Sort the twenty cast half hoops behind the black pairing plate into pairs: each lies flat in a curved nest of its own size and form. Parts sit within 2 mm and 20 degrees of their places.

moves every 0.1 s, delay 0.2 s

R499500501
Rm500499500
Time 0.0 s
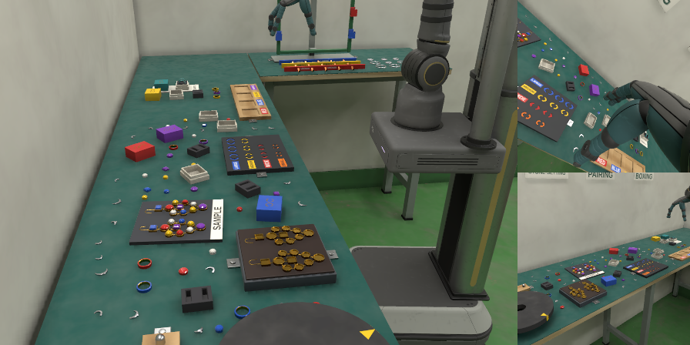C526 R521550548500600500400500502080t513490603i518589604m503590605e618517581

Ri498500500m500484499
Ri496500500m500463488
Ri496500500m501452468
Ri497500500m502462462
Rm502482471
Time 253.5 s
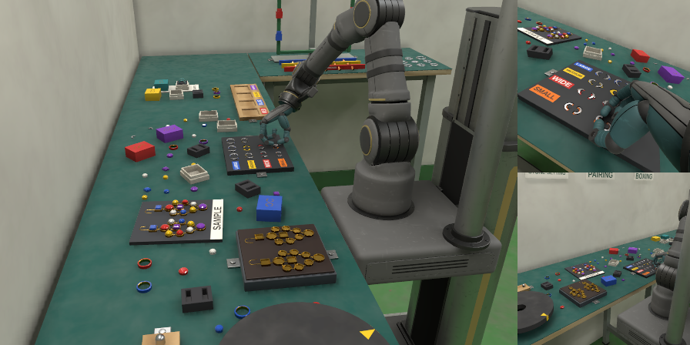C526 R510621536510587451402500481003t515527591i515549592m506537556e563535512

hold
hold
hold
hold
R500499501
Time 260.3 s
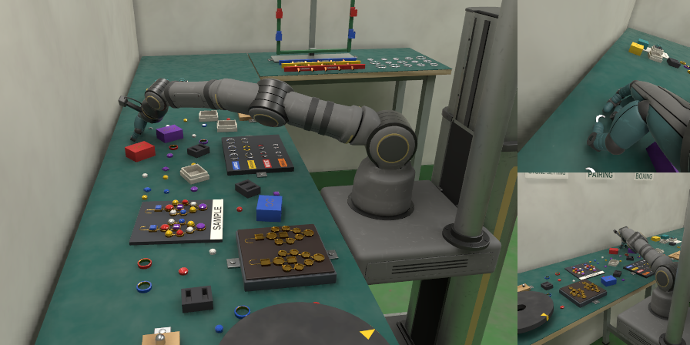C526 R411625560450587497493500600011t514523591i514556591m506537563e507579497

Rt500505500i500495500
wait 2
Ri500495500
Rt500497500i500499500
Rt500499499i500497499m500500499
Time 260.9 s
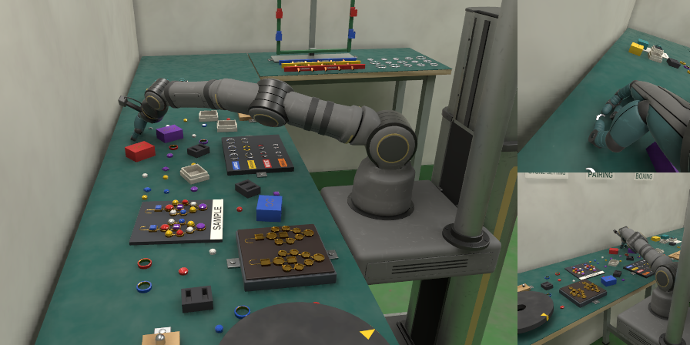C526 R411625560450587497493500600005t515527591i515552592m506537563e507579497

Rt500501498i500497498m500500497
R500500500t501503498i501496498
Rt501504499m500500497
Rm500500497
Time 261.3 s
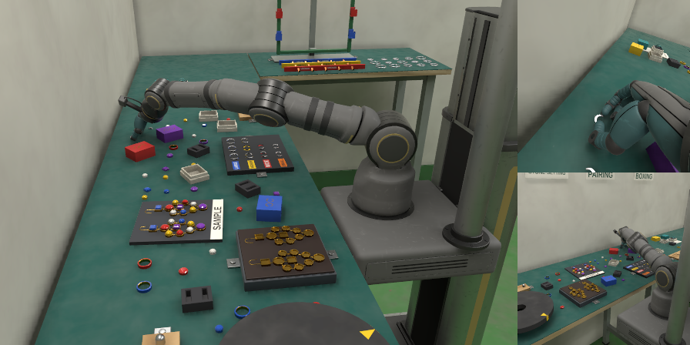C526 R411625560450587497493500600005t514526590i515550591m506537561e507579497

Ri500498500
Rt499500501i499500502m500500504
Rt499503501i500497502
Rt499503501i500497501
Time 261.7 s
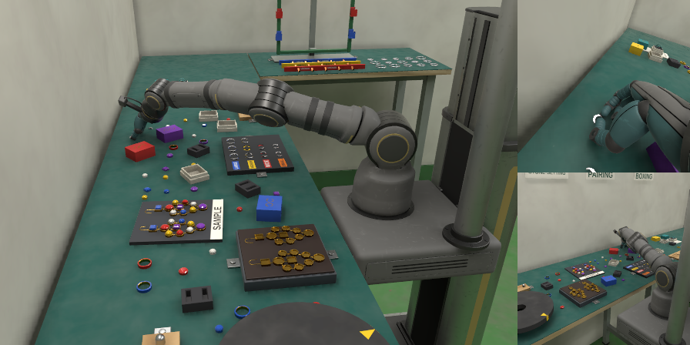C526 R411625560450587497493500600000t515529589i516547590m506537558e507579497

Rt500504501i501496500
Rt500502500i500499500
Rt500493500i499509500
Rt500488501i498512500
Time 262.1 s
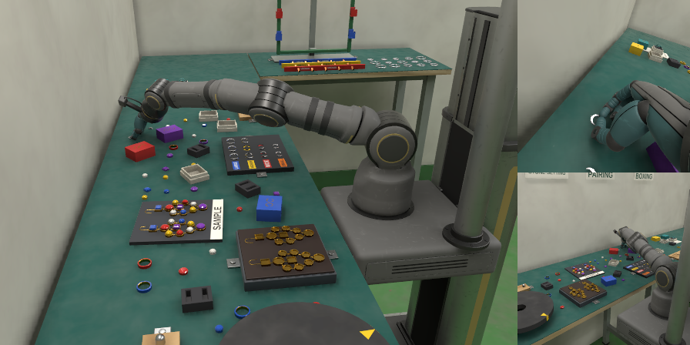C526 R411625560450587497493500600000t515532591i516544592m506537562e507579497

Rt500490501
Rt500494500
hold
hold
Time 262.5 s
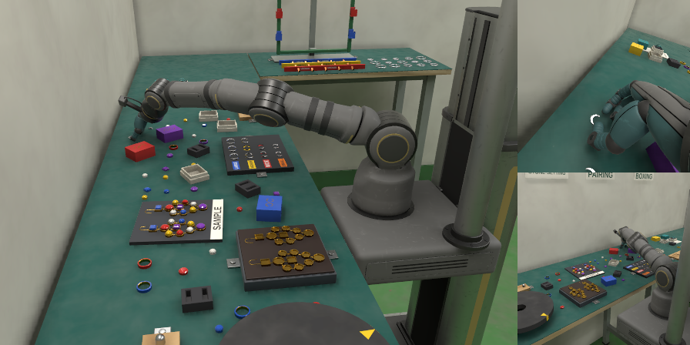C526 R411625560450587497493500600010t515523591i514555592m506537563e507579497

hold
R500496500t500501500
R500492500
R500489500
R500488500
hold
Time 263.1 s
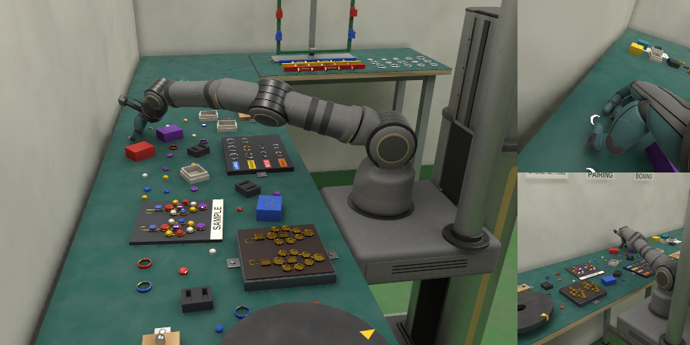C526 R411625560450587497493500600011t514522591i514556592m506537563e507579497

R500495500
hold
hold
hold
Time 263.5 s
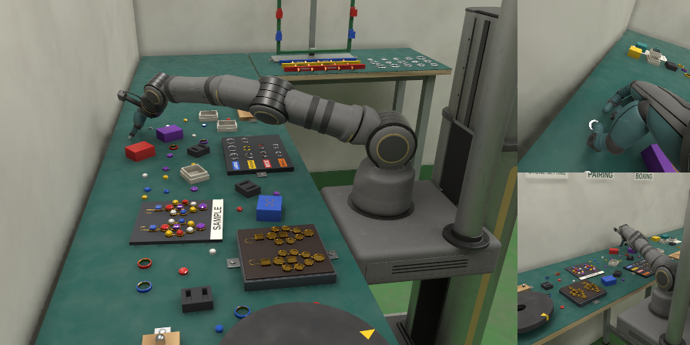C526 R411622560450587497493500600011t514523591i514556592m506537563e507578497

B500499500
B500491500
B500476500
B500460501
B501449501
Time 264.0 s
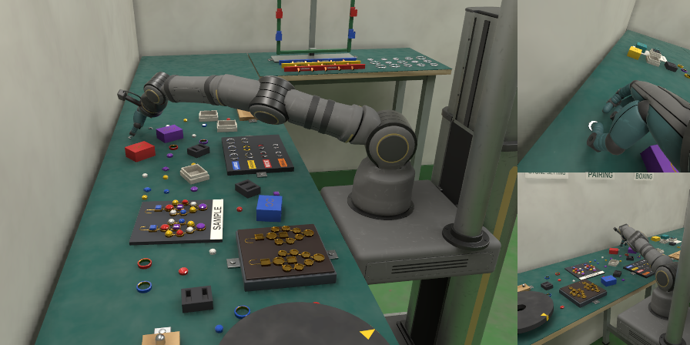C526 R411621560450587497493500600011t514523591i514556592m506537563e507578499

B501446501
R500500500 B500451500
B500463500
B500479500
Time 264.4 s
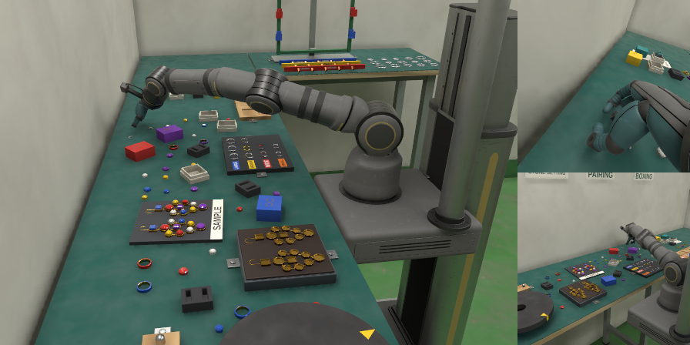C526 R408622579450587497493500600011t514523591i514556592m506537563e504578517

hold
hold
hold
hold
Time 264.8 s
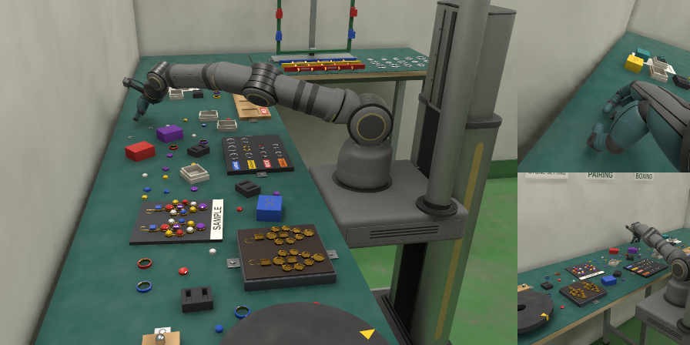C526 R406622590450587496493500600011t514523591i514556592m506537563e503578527

hold
hold
R502499492500501499500
R505499482500502497500
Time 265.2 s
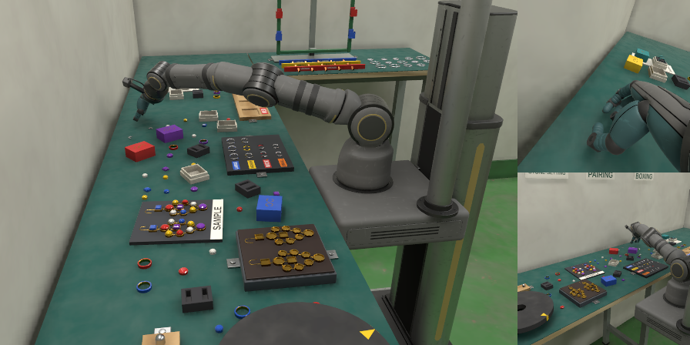C526 R406621589450587497493500600011t514523591i514556592m506537563e503578527

R509499464500503494500
R512499450500504491500
R514499441501505490500
R515499439501505489500
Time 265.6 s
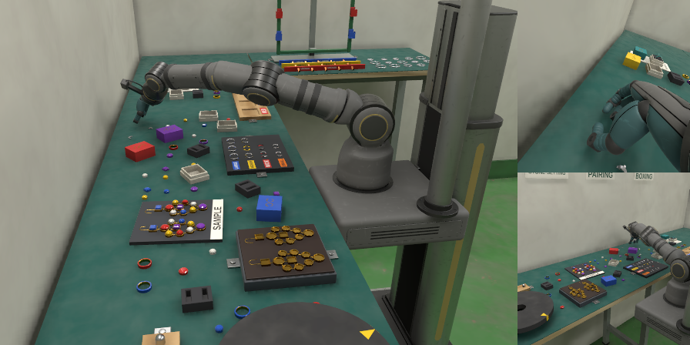C526 R408621582453588498495500600011t514523591i514556592m506537563e503576522

R513500448500505491500
R510500461500504493500
R506500478
R503500489500501497500
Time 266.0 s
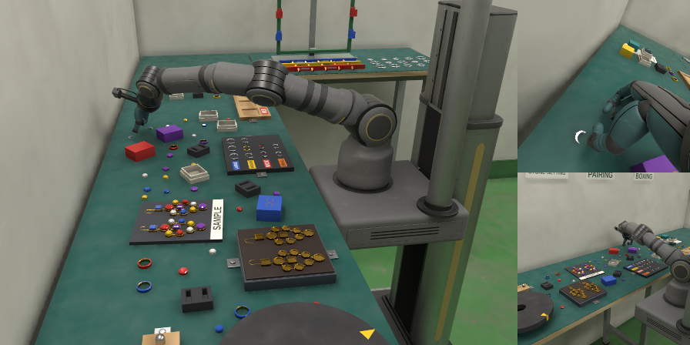C526 R413622564463593500501500600011t514523591i514556592m506537563e504571508

hold
hold
hold
hold
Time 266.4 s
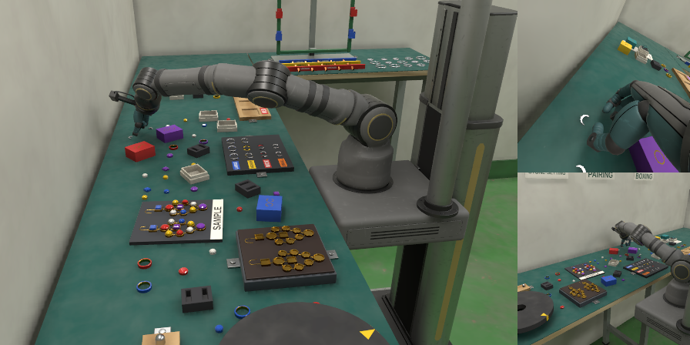C526 R414622560466594501502500600011t514523591i514556592m506537563e505571504

R498501500500498500500
R496501500500497500500
R494502500499496500500
R493502499499496501500
R493503499500496501500
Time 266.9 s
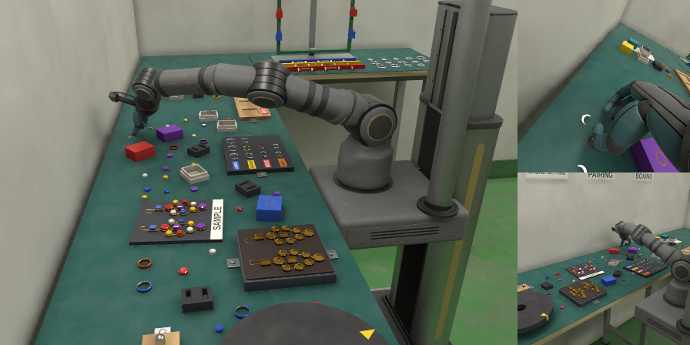C526 R414622560466594500500500600011t514523591i514556592m506537563e505571505

R493503500500496500500
R493503500500496500500
R494503500
R495503499500497500500
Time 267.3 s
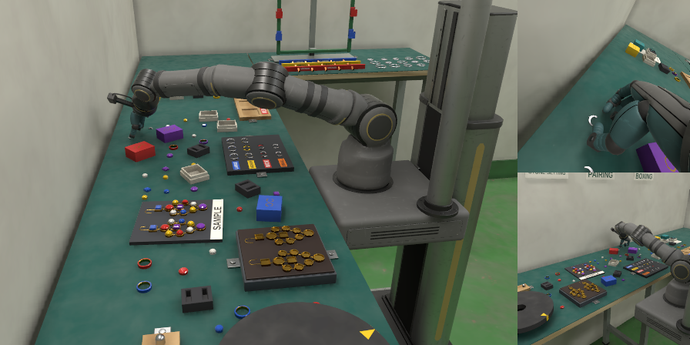C526 R411623559466594499496500600011t514523591i514556592m506537563e504572506

R497503499
R498503500500498500500
R499504500
R499505501
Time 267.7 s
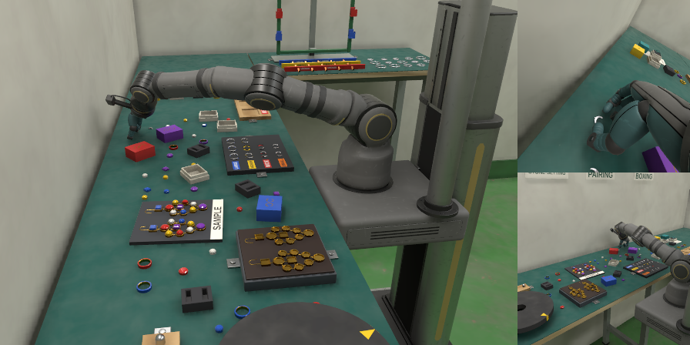C526 R410624559466594497493500600011t514523591i514556592m506537563e504573508

R500505500
R500505500
R500500500
hold
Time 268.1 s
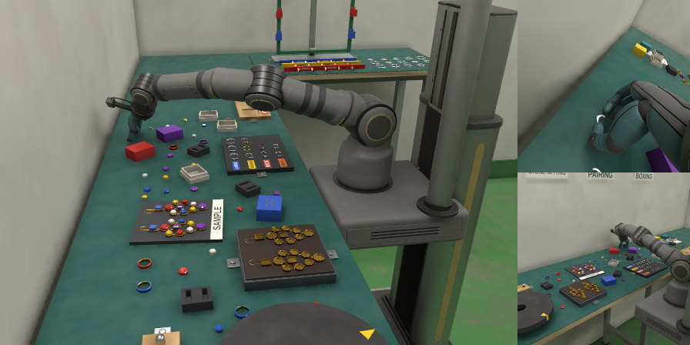C526 R409625559466594497492500600011t515523590i514556592m506537563e504574508

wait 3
Rt499500500
hold
Rt500504500i501495500
hold
Rt501504500
Rt500503500i500495500
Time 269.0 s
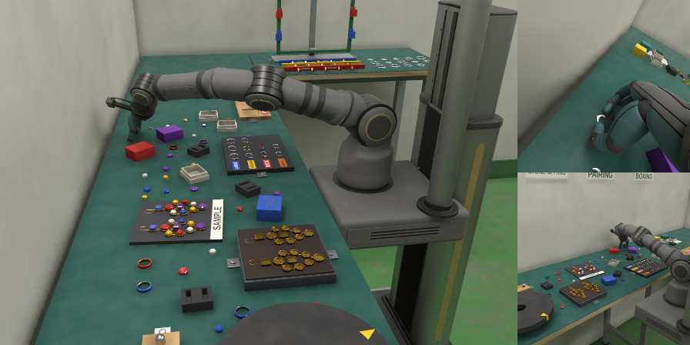C526 R409625559466594497492500600008t514524590i515554592m506537563e504574508

Rt500498500i500499500
Rt500500499i500497499m500500499
Rt500502498i501497498m500500497
hold
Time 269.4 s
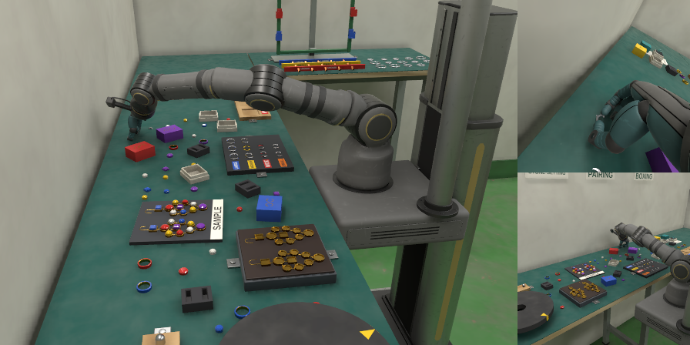C526 R409625559466594497492500600005t515526591i515551592m506537563e504574508

Rt501504499i501496498m500500497
Rt500502499i500497499m500500497
hold
Rm500500498
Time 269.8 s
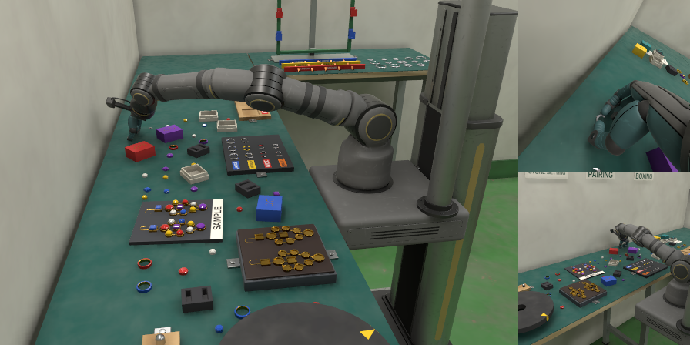C526 R409626559466594497492500600005t515526590i515550592m506537559e503574508

hold
hold
R500495500
R501490501
R505482501
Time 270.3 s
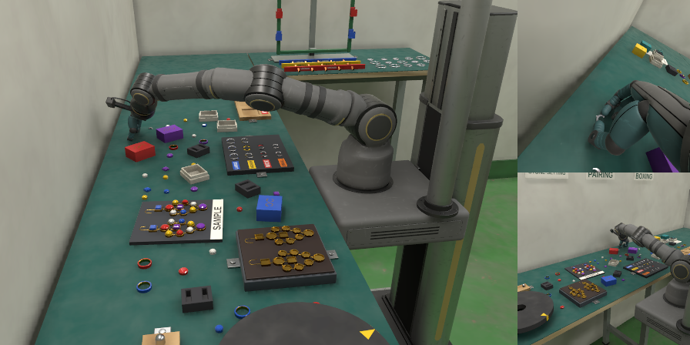C526 R409625559466594497492500600005t515525590i515550592m506537557e503574508

R510476502
R514475502
R514478502
R511486501
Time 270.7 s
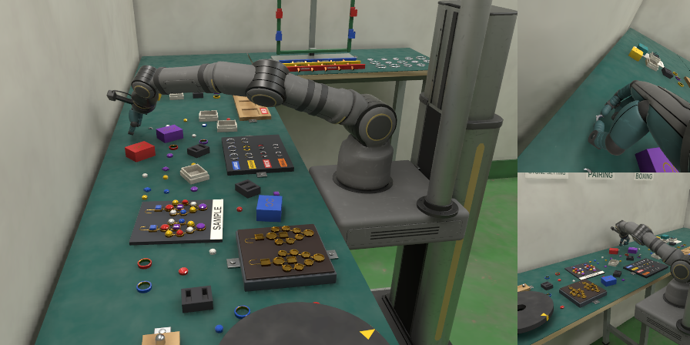C526 R411620559466594497492500600005t515525590i515550592m506537557e505571507

R506493501
hold
hold
hold
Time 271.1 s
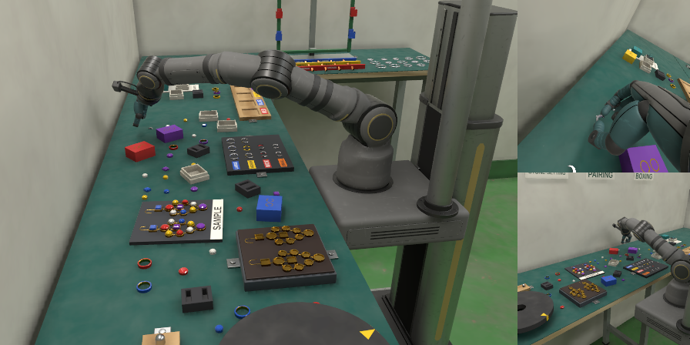C526 R414615560466594497492500600005t515525590i515550592m506537557e507566505

B500504500
B500515500
B501531499
B502545498
B502555498
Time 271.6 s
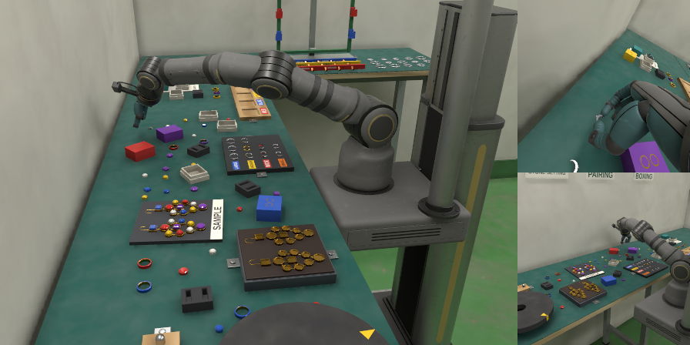C526 R415616557466594497492500600005t515525590i515550592m506537557e508566503

B501559499
B501557499
B502549499
B502537499
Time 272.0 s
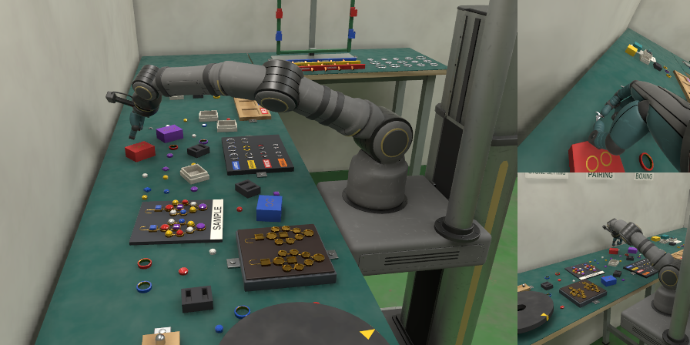C526 R418615534466594497492500600005t515525590i515550592m506537557e510566483

B501521499
hold
hold
hold
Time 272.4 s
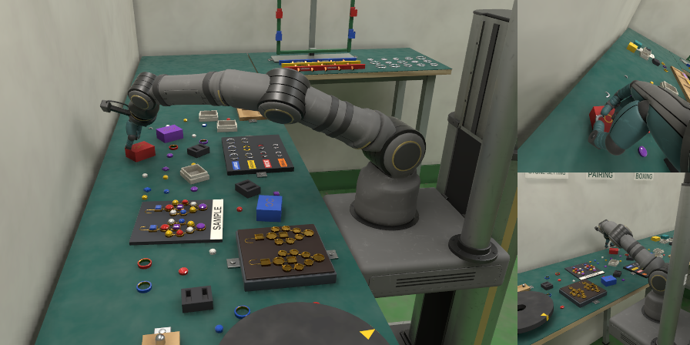C526 R419615521466594498493500600005t515525590i515550592m506537557e512566467

hold
hold
hold
R505499503500496500500
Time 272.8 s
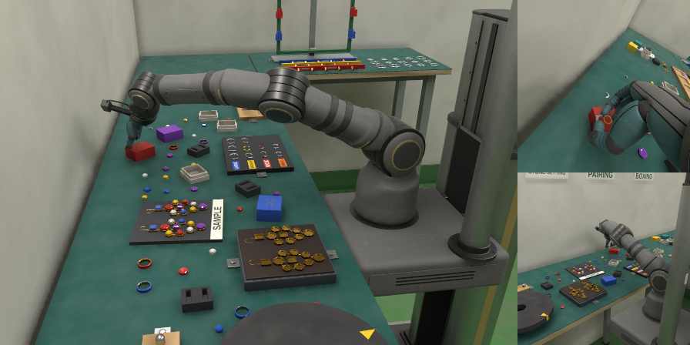C526 R419615522466594497493500600005t515525590i515550592m506537557e512566467

R510499506500490500500
R520499510500482500500
R529500513500474500500
R540501515499467500500
R547501516499462500500
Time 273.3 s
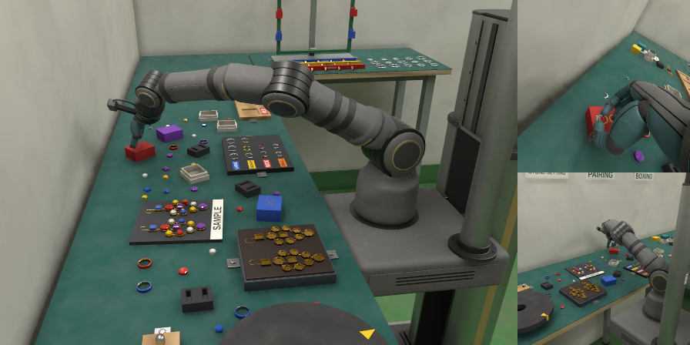C526 R422615524466594494484500599005t515525590i515550592m506537557e514561467

R552500514500459500500
R554498512501458500500t500503499i501495498m500500499
R556497510501458500500t500504499
R558496509501458500500m500501498
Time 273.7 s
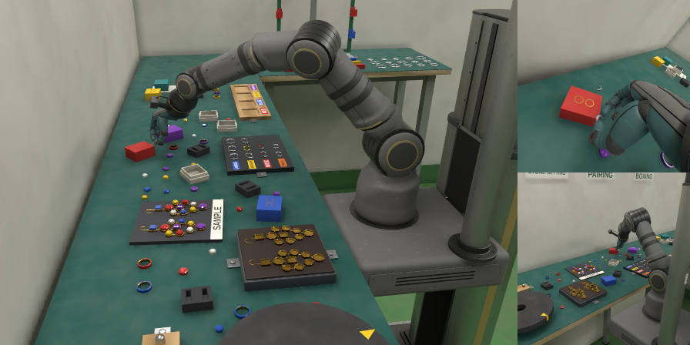C526 R436616528471594481447502585005t515525590i515550592m506537557e528544479

R561496507500457500500e541489530
R563497506500456501500e531494520
R565498504499456501500
R566499503498456501500
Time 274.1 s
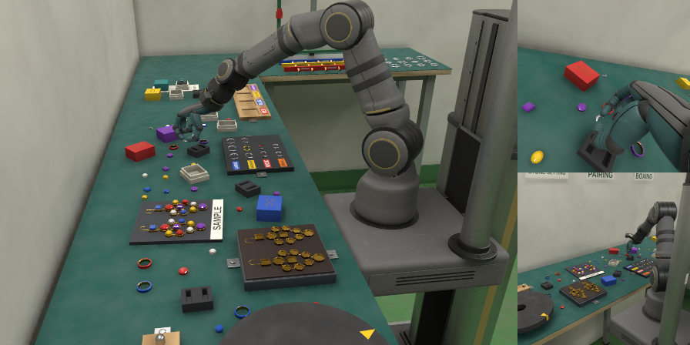C526 R455616531483594472415501553006t515525591i515550592m506537555e545537495

R564504503498459500500
R560510502498463500500
R549515502499470499500
R537516501499478499500
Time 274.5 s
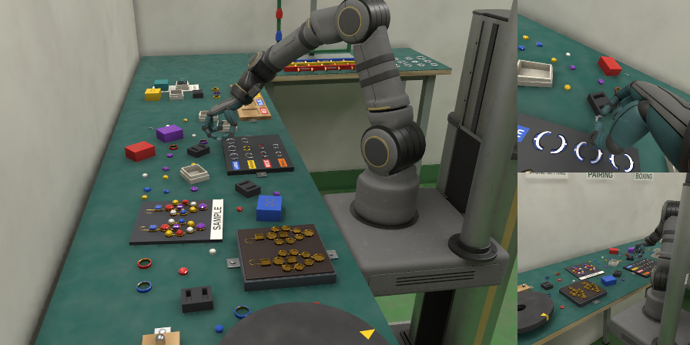C526 R476615532497594467400500507006t515525591i515550592m506538555e552536499

R523512500499486499500
Ri500497498m500500499
R504503500t500503499i500498499m500499500
Rm500499501
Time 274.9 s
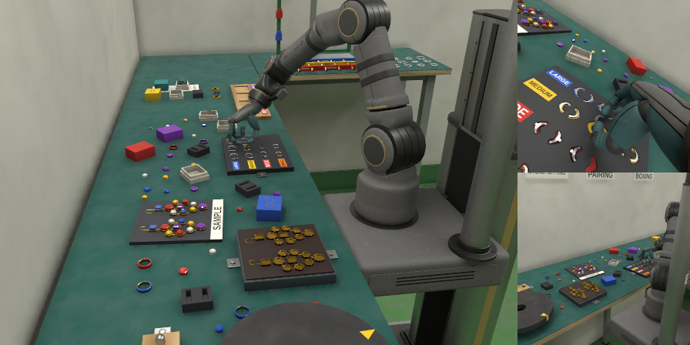C526 R491620533507594468402500479006t515525591i515550592m506538555e553537503

Rm500499502
hold
hold
hold
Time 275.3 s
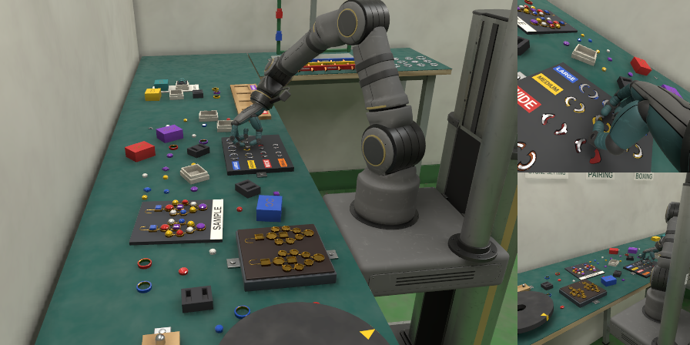C526 R492621533508594467403500476005t515525591i515550592m506537556e553538503

R499500500
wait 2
R499501499
R498502499500501500500
R498504499500502500500
hold
R499503499
hold
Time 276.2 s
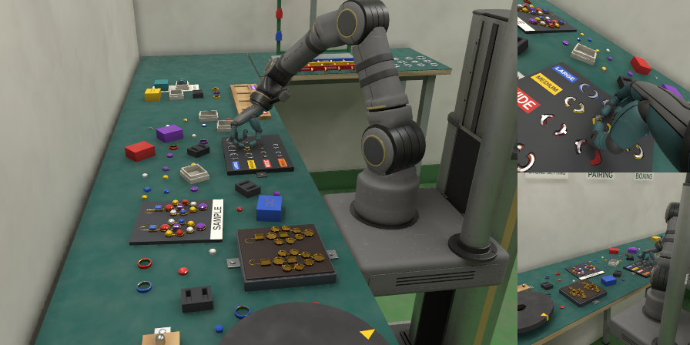C526 R491622533508594467403500477005t515525591i515550592m506537556e553538503

hold
hold
R500500500
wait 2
Ri500498499m500500501
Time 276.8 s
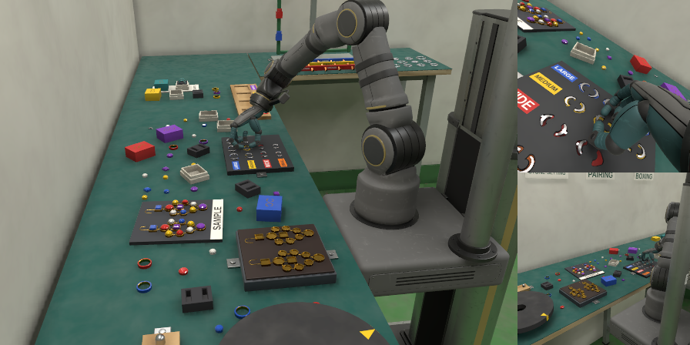C526 R491622532508594467402500478005t515525591i515550592m506537556e553538504

R500500500t500501500i500499500m500500501
Rt500499500i500501500m500500499
Rt500498500m500500499
Rt500497500i500502500
Rt500496500i500503500
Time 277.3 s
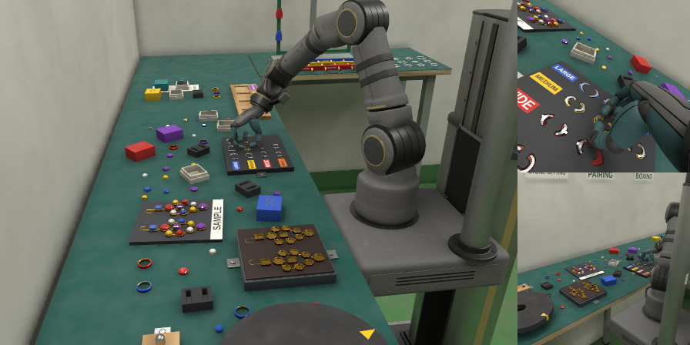C526 R491622532508594467402500478005t515525591i515550592m506537557e553538503

Ri499504500
hold
hold
hold
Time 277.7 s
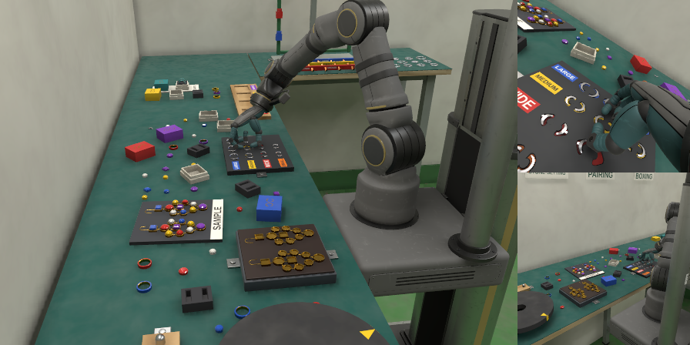C526 R491622532508594467402500478010t515522591i515553592m506537556e553538503

hold
R499494500t499494500i499508499m500500503
R497488500t497489500i498515499m500500504
R489479501501502500500t498486504i498518502m500500505
R478474502503504500500t499485510i499518510
